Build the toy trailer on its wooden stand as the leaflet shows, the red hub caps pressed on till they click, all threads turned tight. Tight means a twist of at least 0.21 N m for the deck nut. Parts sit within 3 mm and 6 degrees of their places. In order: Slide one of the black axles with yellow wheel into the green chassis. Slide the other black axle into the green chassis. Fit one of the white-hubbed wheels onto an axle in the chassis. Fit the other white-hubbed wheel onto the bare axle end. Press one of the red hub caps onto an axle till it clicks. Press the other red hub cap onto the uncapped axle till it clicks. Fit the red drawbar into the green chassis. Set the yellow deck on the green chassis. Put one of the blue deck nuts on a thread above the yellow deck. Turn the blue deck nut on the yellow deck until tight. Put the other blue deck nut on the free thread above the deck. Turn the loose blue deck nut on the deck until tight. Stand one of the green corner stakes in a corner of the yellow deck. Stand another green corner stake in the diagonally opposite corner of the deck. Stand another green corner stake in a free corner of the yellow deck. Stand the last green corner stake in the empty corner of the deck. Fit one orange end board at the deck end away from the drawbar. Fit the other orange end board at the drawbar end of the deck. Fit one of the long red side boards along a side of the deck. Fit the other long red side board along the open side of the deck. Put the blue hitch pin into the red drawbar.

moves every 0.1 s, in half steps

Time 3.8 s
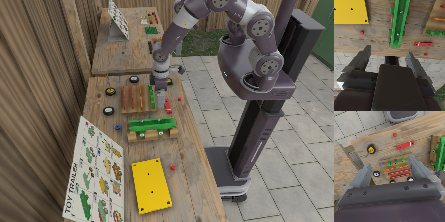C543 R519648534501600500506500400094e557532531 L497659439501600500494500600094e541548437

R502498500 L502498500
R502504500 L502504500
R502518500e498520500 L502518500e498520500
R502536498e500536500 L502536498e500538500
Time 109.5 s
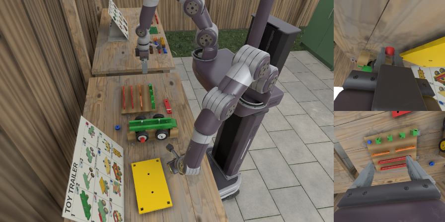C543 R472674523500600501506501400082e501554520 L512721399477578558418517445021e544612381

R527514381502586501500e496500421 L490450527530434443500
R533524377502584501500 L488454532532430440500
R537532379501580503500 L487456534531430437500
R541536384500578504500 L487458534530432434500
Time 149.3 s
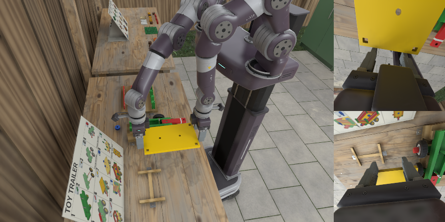C543 R475689403502600495482505598062e507589449 L542689414502600500482500598062e539561414

R495500536 L470496527
R483500554502502496500 L460496547
R476498567 L451494558499502506500
R473498572 L448494563
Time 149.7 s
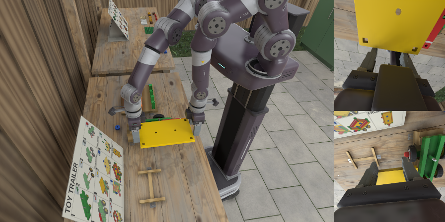C543 R469689413502600495483505598062e503585453 L536689423502600500483500598062e538561422

R472498571 L448494563
R473500572504502497500 L448496563
R473500572 L451496562500502504500
R473500572 L451494562
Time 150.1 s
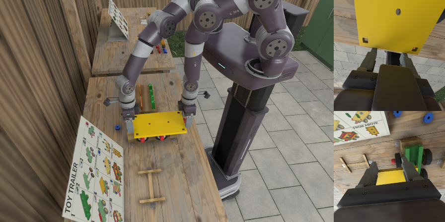C543 R461689426502600495484505599062e497582460 L528689435502600500484501599062e535562433

R474500570502502496500 L450494564
R474502570 L451496562
R476500567 L452496561
R482500560 L458494555502500505500
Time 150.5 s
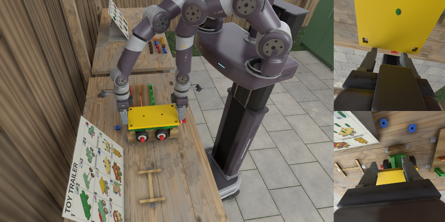C543 R454689438501600494485506599062e492580467 L521689446502600499485501599062e527562445

R488500548505502496500 L466494543502500505500
R498500533 L474494527
R506500514502500496500
L488496505
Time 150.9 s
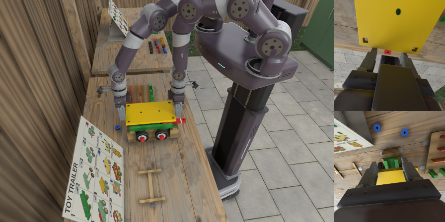C543 R451689444502600495485505599062e489580471 L517689452502600499485501599062e524562450

L490496502
hold
R513510505 L490504502
R514528503 L490522502
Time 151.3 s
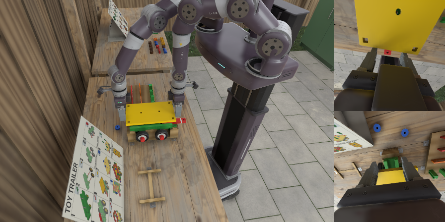C543 R451690444502600495485505599062e489580471 L517690452502600499485501599062e524562450

R514540503499500497500 L490536502
R515542501 L490538502
R514536503 L490530502
R514524503 L489518503
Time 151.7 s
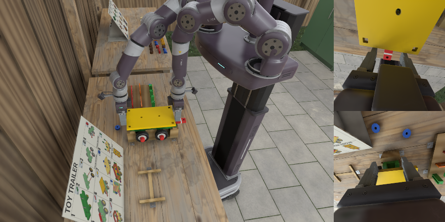C543 R451698444501600495485506599062e489588471 L517698452502600499485501599062e524571450

R514518503 L489512503
R514516503 L490510502
R514514503502500496500 L490508502
hold
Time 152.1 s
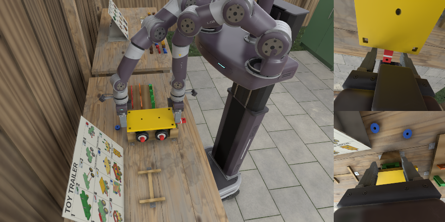C543 R451701444501600495485506599062e490591471 L518701452502600499485501599062e524574450

hold
hold
R513514505 L490506502
R513526505 L490518502
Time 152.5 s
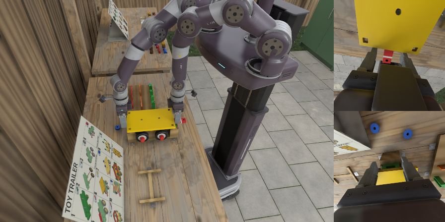C543 R451703444501600495485505599062e490592471 L517703452502600499485501599062e524575450

R514526503 L490520502
R514518503 L490514502
R516510504
R513504505 L492498503
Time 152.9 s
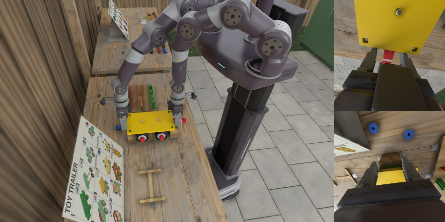C543 R451706444501600495485506599062e490596471 L518706452502600499485501599062e524579450

R509502505 L496496503
R504502502 L501496503
R496500500 L507496504
R492498498 L512498502
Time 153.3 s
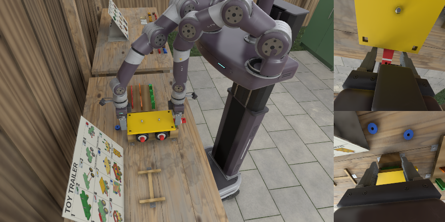C543 R450706444503600495485505599062e490598471 L518706453500600500485500599062e525579450

R494496499 L511498501
hold
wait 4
R504498497 L501498498
hold
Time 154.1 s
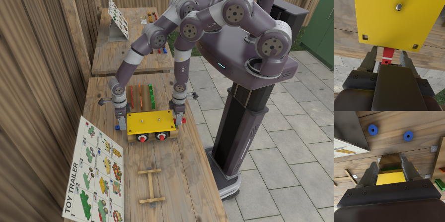C543 R449706444503600495485505599062e490599472 L519706453500600500485500599062e527579450

hold
hold
R500472500 L507470499497500485500
R497444501500500500497 L514440499495500470532
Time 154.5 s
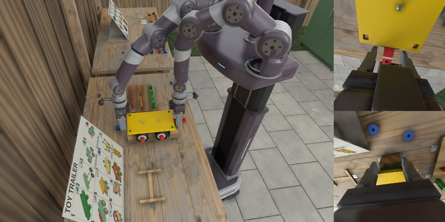C543 R449706444503600495485505599062e489597471 L519705453501600500485501599062e525577451

R484426514503510499500 L509420478496498473500
R473422533504522500500 L501412455498494483500
R458432555506534501500 L494414426499492493500
R447448571508540502500 L492420403497492501500
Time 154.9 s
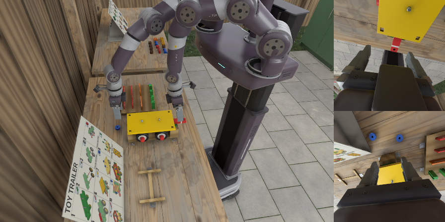C543 R445691448502600496495504600059e486583474 L519689447516599498482505598094e522561442

R457458561509532500500 L497428390498492504500
R474460536504520500500 L502432386498494504500
R492472516 L507436384498494504500
R500486504 L515438381497492505500
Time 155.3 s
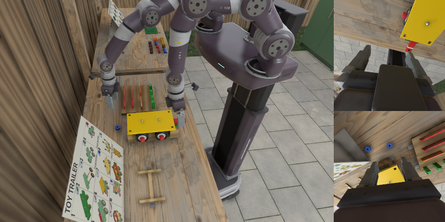C543 R437683459501600500515500599059e483578479 L518673422513599499477504597094e524547423

R504496500502500501500 L521440382497492505500
L526440382498492504500
L529442384498492504500
L536442385498492504500
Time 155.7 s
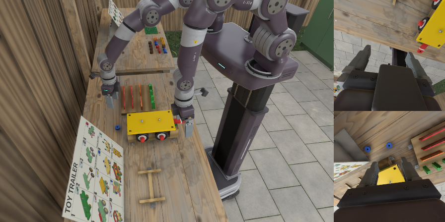C543 R437683458501600501515499599059e483578479 L523661398509600500471503596094e534535404

L542444386498492504500
R502496501 L550444388498492504500
L555448391498494504500
L561450392498494504500
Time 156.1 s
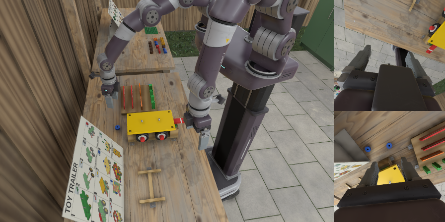C543 R437682458501600501515499599059e483578479 L530651378506600501467501594094e548526390

L569454396498492504500
L576458400498492504500
L578470408498492504500
L579482419498492504500
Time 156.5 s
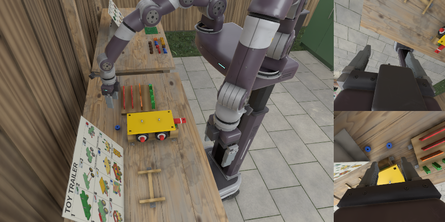C543 R437682458501600501515499599059e483578479 L546642355501600501461499592094e563522381

L561498444
L536512470498496499500
L517514489
hold
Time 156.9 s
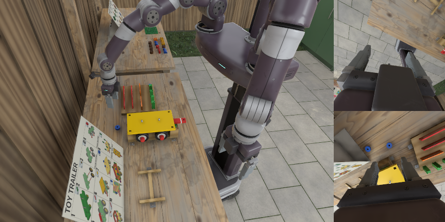C543 R437682458500600501515499599059e483578479 L554643346500600501458499591094e568524375

hold
hold
hold
hold
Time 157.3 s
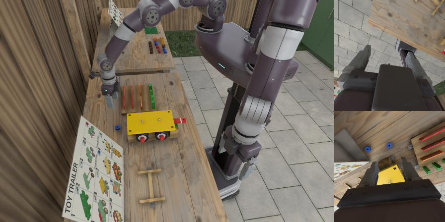C543 R437682458501600501515499599059e483578479 L554644346500600500458500591094e568524375

hold
R500500504
hold
hold
